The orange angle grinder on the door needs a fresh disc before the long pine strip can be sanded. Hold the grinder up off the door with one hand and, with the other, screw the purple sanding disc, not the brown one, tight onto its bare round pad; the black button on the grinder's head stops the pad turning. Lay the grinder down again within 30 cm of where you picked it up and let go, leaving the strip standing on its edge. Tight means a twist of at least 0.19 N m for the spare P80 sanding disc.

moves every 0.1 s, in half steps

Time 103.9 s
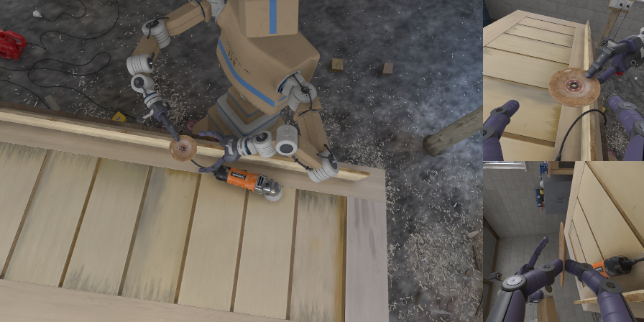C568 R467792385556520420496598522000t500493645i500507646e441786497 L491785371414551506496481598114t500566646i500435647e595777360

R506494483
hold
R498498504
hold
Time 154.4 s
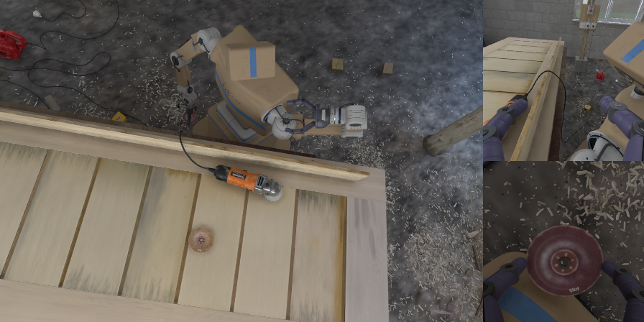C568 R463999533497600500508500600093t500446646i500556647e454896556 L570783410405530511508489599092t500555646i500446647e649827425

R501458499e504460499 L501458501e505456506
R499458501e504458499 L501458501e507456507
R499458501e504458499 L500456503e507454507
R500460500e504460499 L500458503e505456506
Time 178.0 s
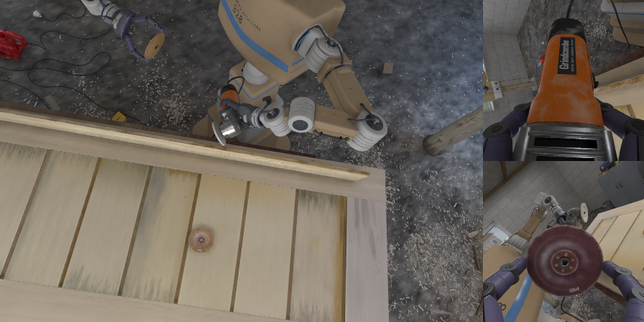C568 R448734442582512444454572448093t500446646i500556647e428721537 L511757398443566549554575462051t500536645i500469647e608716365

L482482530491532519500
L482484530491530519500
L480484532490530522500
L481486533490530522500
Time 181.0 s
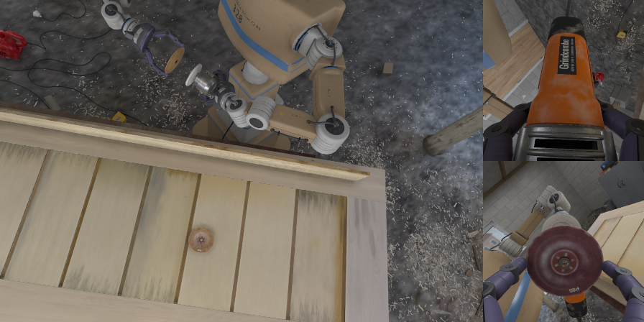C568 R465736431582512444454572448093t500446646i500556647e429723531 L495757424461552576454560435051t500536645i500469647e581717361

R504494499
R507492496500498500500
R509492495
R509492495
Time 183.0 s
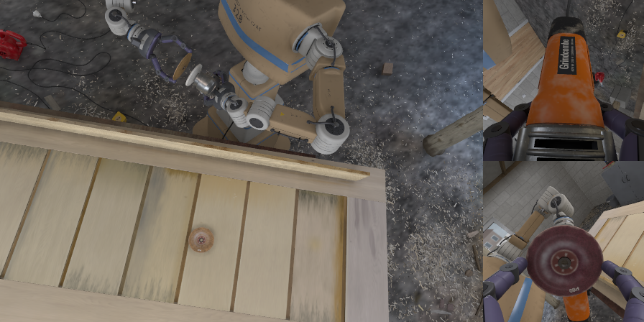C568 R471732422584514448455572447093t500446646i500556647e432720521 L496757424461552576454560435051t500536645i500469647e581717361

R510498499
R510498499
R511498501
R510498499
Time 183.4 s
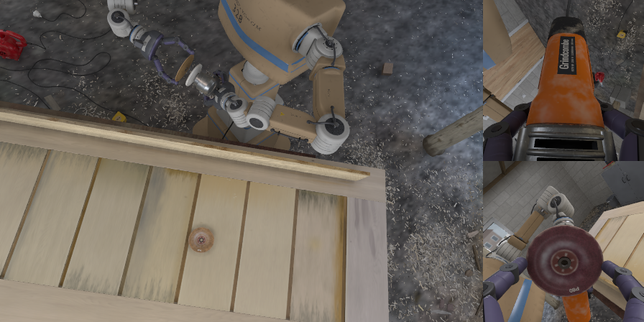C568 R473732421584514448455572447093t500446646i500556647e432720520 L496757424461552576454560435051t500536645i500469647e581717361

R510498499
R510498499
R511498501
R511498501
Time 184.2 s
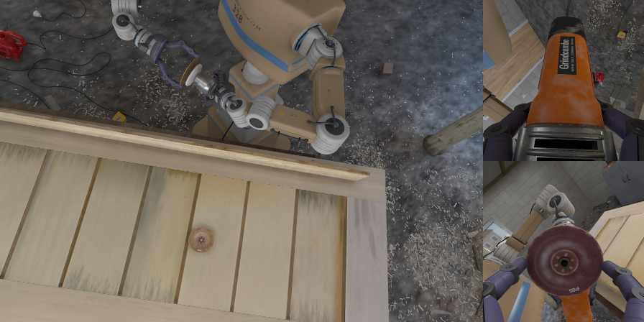C568 R477733419584514448455572447093t500446646i500556647e433721518 L496757424461552576454560435051t500536645i500469647e581717361

R510498499
R508498500
R511498501
R511498501
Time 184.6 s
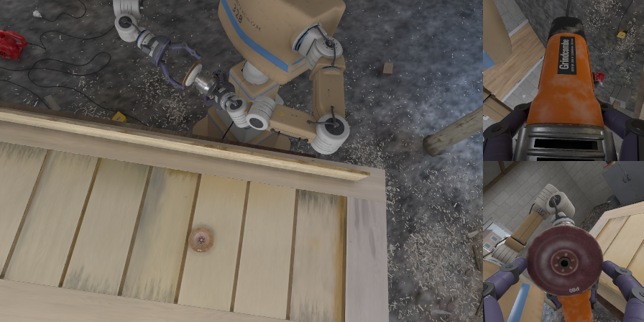C568 R479733418584514448455572447093t500446646i500556647e433721517 L496757424461552576454560435051t500536645i500469647e581717361

R510498499
R500496506t500506500i500487500 L503484500
L503484500
Rt500507500
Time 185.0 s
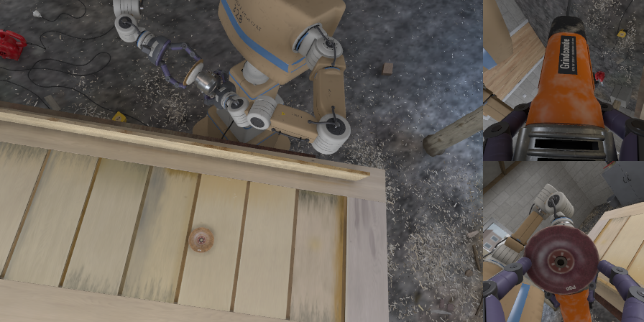C568 R479733417584514448455572447084t500451646i500551647e433721517 L496756424461552576453560435051t500536645i500469647e582716361

Rt500509500i500487500
Rt500510500
hold
hold
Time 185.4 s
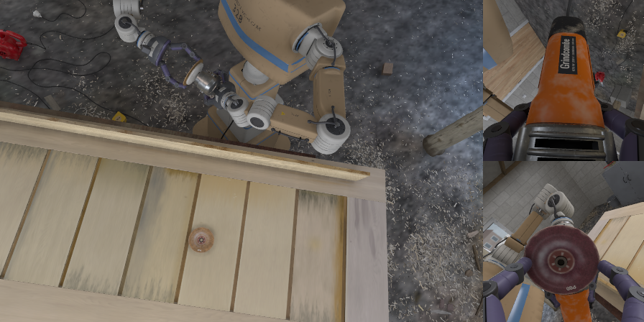C568 R479733417584514448455572447083t500452646i500551647e433721517 L496756424461552576453560435051t500536645i500469647e582716361

hold
hold
hold
hold
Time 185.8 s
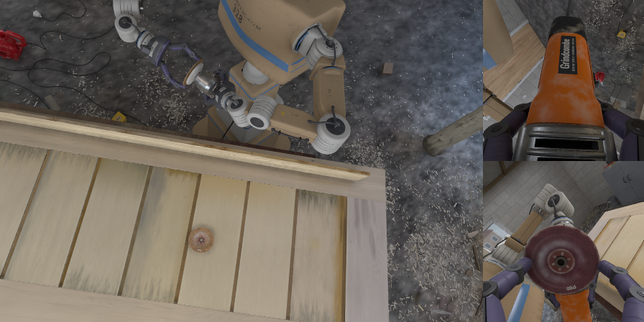C568 R479733418584514448455572447083t500452646i500551647e433721517 L496756424461552576453560435051t500536645i500469647e582716361

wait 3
Rt500506500i500492500
Rt500501500i500499500
Rt500498500i500502500
Rt500496500i500504500
Rt500489500i500508500
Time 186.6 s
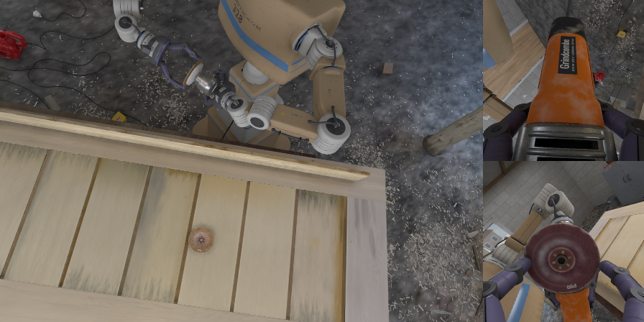C568 R479733418584514448455572447088t500450646i500554647e433721517 L496756423460552576453560435051t500536645i500469647e582716361

Rt500484500i500511500
Rt500484499i500507500
Rt500491499
Rt500500499
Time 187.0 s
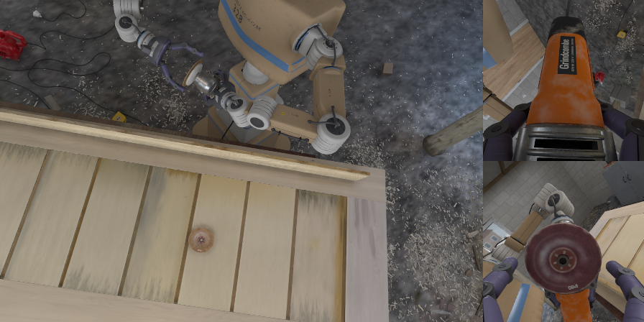C568 R479733418584514448455572447112t500434646i500563647e433721517 L496756423461552576454560435051t500536645i500469647e582716361

Rt500503500
R497496508
R487494515
R481492520
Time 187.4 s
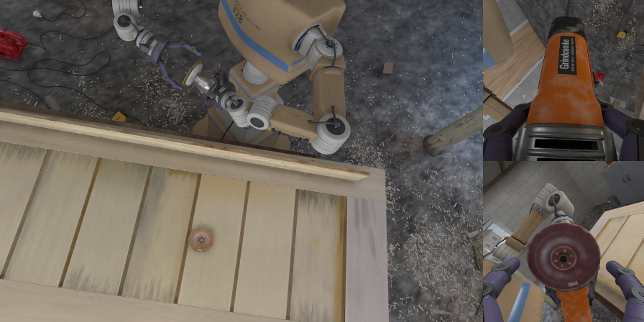C568 R477733419584514448455572447109t500437646i500563647e433721518 L496756423461552576454560435051t500536645i500469647e582716361

R483490520
R494492514494498505500t500509500i500492499
R500494508480496513500t500511500i500490499
R501496504472496517500t500510500i500490499
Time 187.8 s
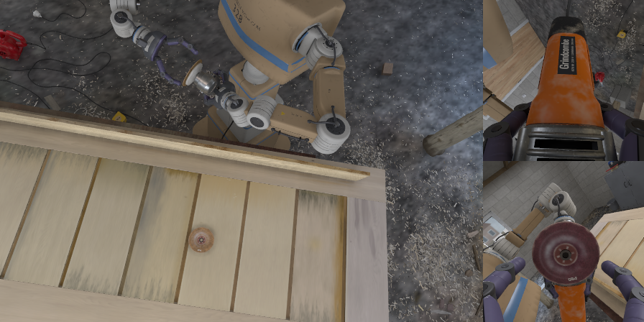C568 R475732421584515448452564440093t500445646i500555646e432720520 L496756423461552576454560435051t500536645i500469647e582716361

R501496504481498512500t500507500i500488500
Rt500505500i500487500
Rt500505500i500494500
Rt500506500i500495500
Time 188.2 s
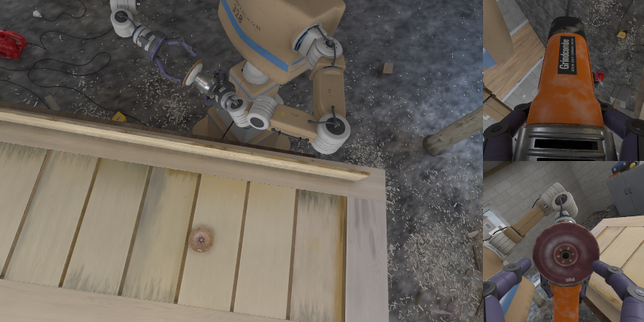C568 R475732421584515447450559437076t500451646i500544646e432719520 L496756423461552576454560435051t500536645i500469647e582716361

Rt500507500i500497500
R501498504t500498500i500495500
Rt500499500i500498500
Rt500501500i500498500
Rt500502500i500501500
R504498502t500505500i500501500
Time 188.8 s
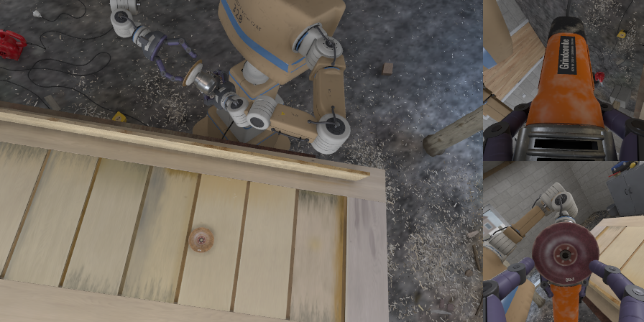C568 R475732421584515447450559437068t500455646i500540646e432719520 L496756423461552576454560435051t500536645i500469647e582716361

R507500499499500499500t500505500i500492500
R509500498t500502500i500500501
R509500498499502499500t500501500i500501500
R509500498499502499500
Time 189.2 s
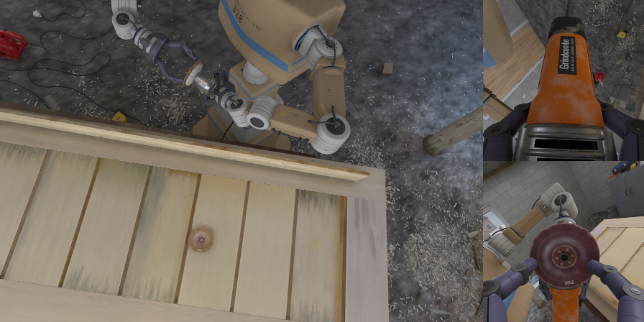C568 R477733419584514447450559437063t500459646i500539647e432720519 L496756423461552576454560435051t500536645i500469647e582716361

R507500499499502499500
R507500499
R510498499
R511496498500498503500
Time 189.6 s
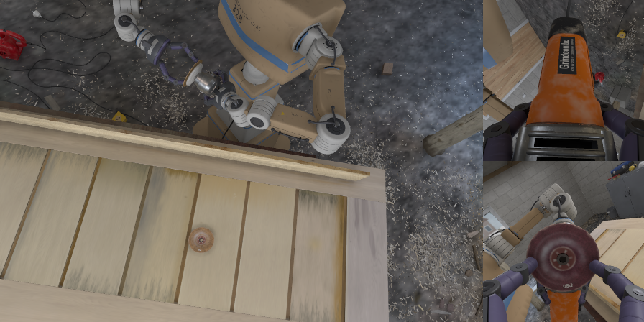C568 R478733418583513446450559437065t500459646i500541646e433721518 L496756423461552576454560435051t500536645i500469647e582716361

R510494496503494506500
R512494495505494506500
R513494496505494506500
R513496496504494504500i500500501
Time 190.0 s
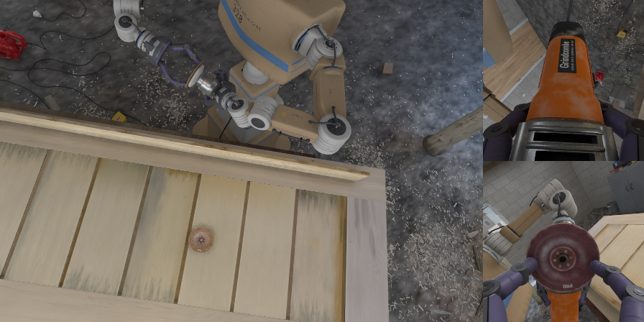C568 R479733416584518449449559437065t500459646i500541646e434717515 L496756423460552576454560435051t500536645i500469647e582717361

R513496496504494504500
R513496496505494506500
R514496495504494507500
R513496499503494503500
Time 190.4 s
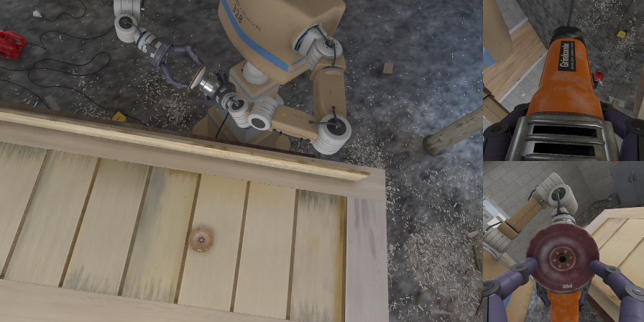C568 R481732415585523453449559437065t500459646i500541646e437714511 L496756423460552576455560435051t500536645i500469647e583717361

R508498503500496500500i500500501
R507498505
hold
hold
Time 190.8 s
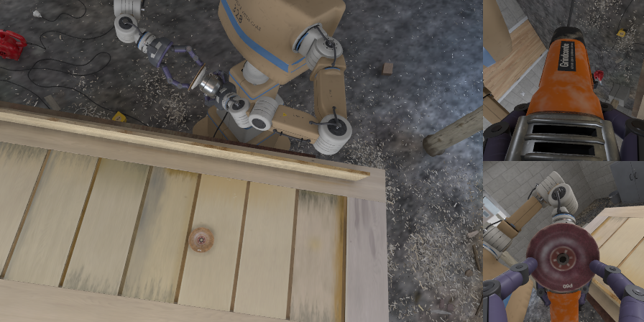C568 R481732415585524454449559437065t500459646i500541647e437713510 L496756423459551575455560434051t500536645i500469647e583717361

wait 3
R508500503
hold
hold
R511498503503498497500
R511498503517504490500
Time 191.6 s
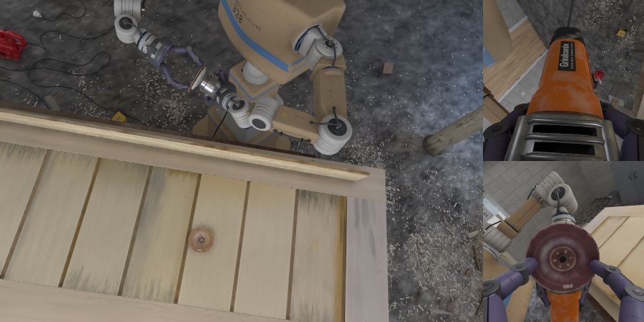C568 R481732414585524454449560438065t500459646i500541647e437713510 L496756423459551575455561434051t500536645i500469647e583717361

R510498505538510479500
R510500505564516463500
R508500503586522452500
R510500502596526445500
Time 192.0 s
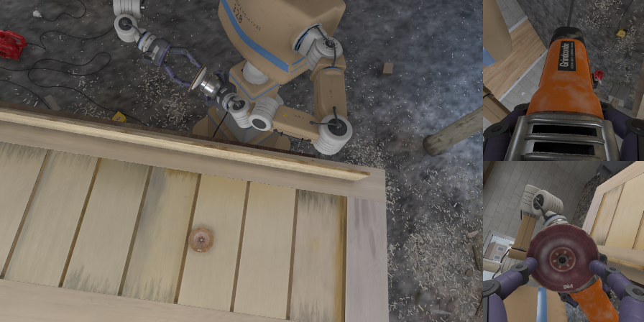C568 R481732414585525454464592484065t500459646i500540646e437715509 L496756423459551575455561434051t500536645i500469647e583717361

R511500503600526444500 L497488506497506500500
R511500503598526444500
R511498503600526444500 L497488506
R513498502599526445500
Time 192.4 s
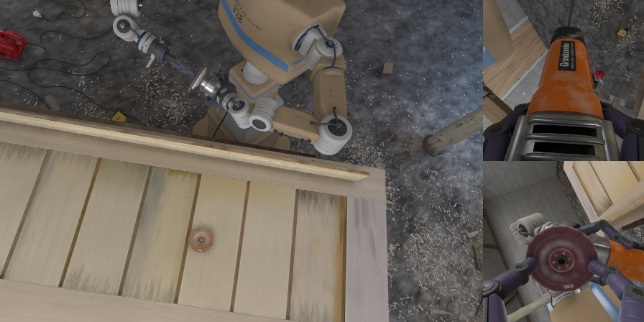C568 R481732415586525455504584554064t500459646i500539646e439717507 L496756423459551576454560435051t500536645i500469647e583717361

R511498503598528444500
R510500502598530444500
R510498502599528445500i500502501
R510498502599528445500
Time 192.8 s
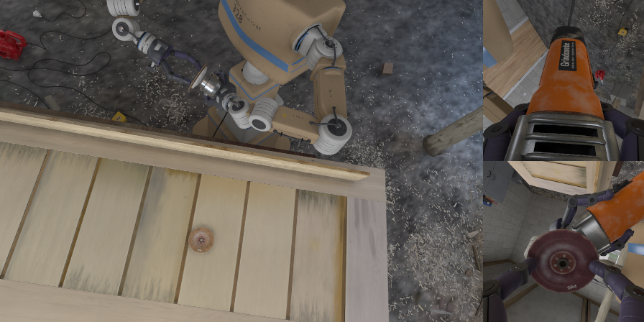C568 R481732415586524455541521589066t500459646i500541646e441718503 L496756423459550576453560435051t500536645i500469647e583717361

R510498502599530445500i500501501
R508498503599530448500
R508498503596528448500
R508498503599528445500i500499501
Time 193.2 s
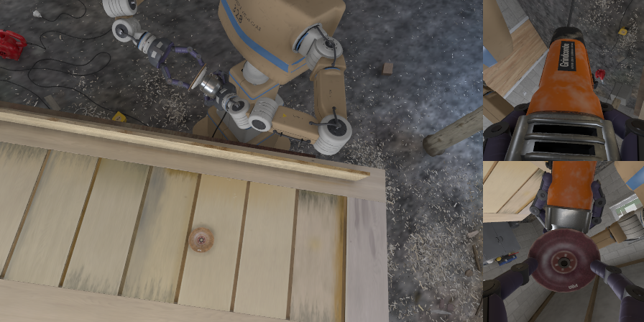C568 R481732414586524454551444565066t500460646i500542647e444719499 L496756423459550576453560435051t500536645i500469647e583717361

R508500503597528447500
R511498503599526448500i500498500
R513498505597526447500t500498501
R514498506597526447500
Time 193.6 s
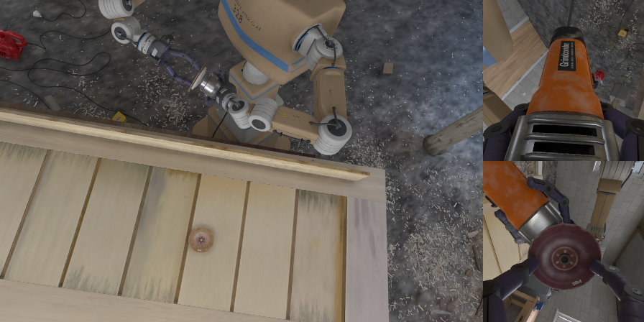C568 R481732414585524454527404499065t500459646i500541647e449716494 L496756423459551576454561435051t500536645i500469647e583717361

R514500506597526447500
R512500508599528445500
R514500506600528444500
R513500505598528444500
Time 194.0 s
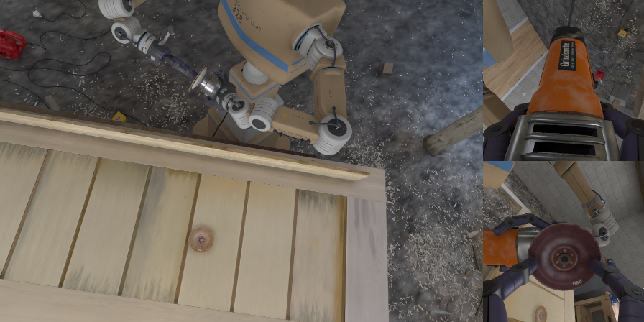C568 R481733414586525455486427433065t500459646i500540647e449715494 L496756423459551576454561435051t500536645i500469647e583717361

R511498503596528445500
R511498503590528450500
R511498503576524458500
R510498505547514471500
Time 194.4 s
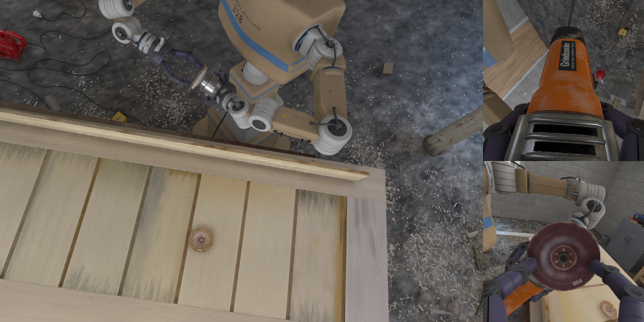C568 R482732414586525455457485411065t500458646i500540647e449716494 L496756423459550576453560435051t500536645i500469647e583717361

R508500503520506487500i500501499
hold
Ri500502500
hold
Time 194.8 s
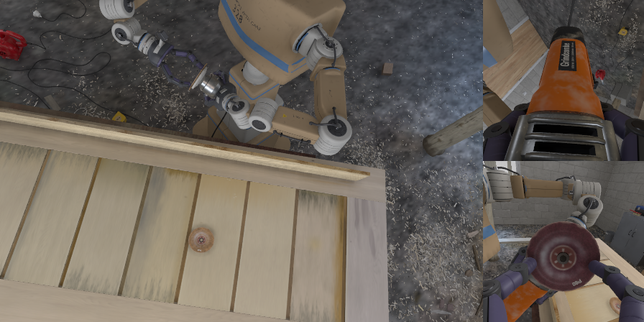C568 R482733414586524455456490411065t500458646i500539646e450715493 L496756423459550576453560435051t500536645i500469647e583717361

hold
hold
R510498505t500501500i500503501
Re496510504
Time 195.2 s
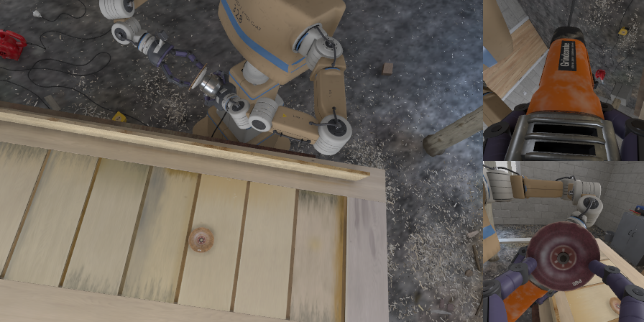C568 R482733414586524455456490411065t500458646i500540646e450715493 L496756423459550576453560435051t500536645i500469647e583717361

R501496510499502499500
R478490520t500501500
R468486527484498506500e479484524
R478488523451488526500i500499500e469496531
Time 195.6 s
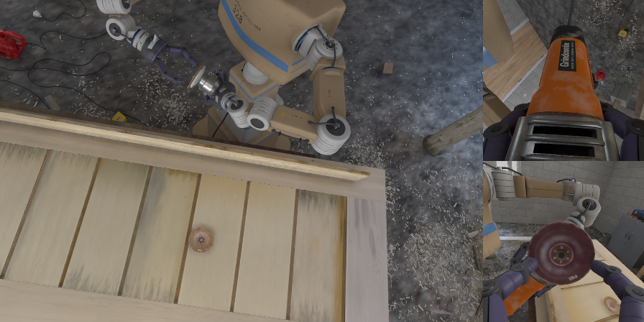C568 R476731417586524454458481411067t500459646i500542647e446715497 L496756423460551576453560435051t500536645i500469647e582717361

R497496514422478542500
R504500507409474548500
R505496506409474548500
R504496507407476549500
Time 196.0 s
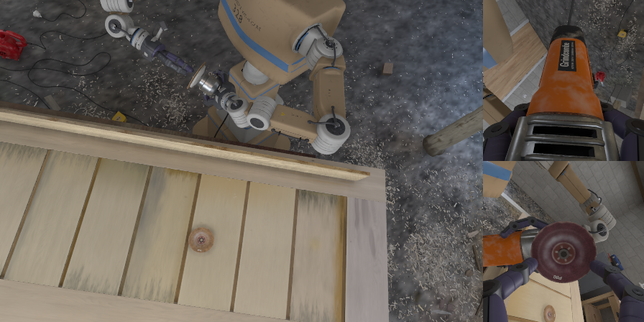C568 R476731417586524455486426434066t500459646i500541647e441716503 L496756423461552576453560435051t500536645i500469647e582716361

R502496509409476548500
R501498507406474548500
R503498506409474548500
R504498504410476547500
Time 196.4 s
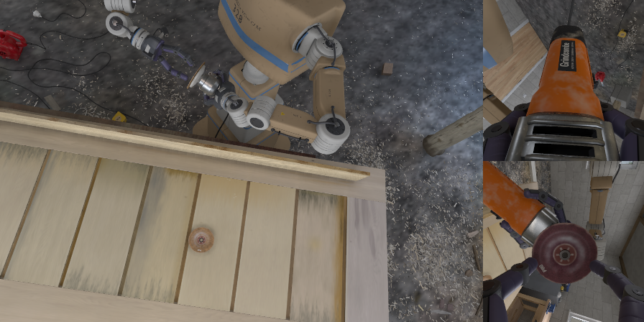C568 R477731417586524455529404505065t500459646i500541647e438716507 L496756423461552576453560435051t500536645i500469647e582716361

R503496506409476548500
R500496506409476548500
R501496504409476548500
R501498504409474548500
